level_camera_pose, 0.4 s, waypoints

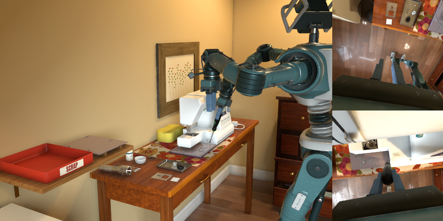R 284 433 1837, -25 95 18, 40 -7 91, 25. L 180 284 1357, 0 100 0, 51 0 86, 23. Base. Camera 1382, 0 21 98, 100 2 0
R571608709475595518540493591025 L545571589500600500551500586023 B500500500

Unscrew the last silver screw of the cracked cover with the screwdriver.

R571608709475595518593518530000
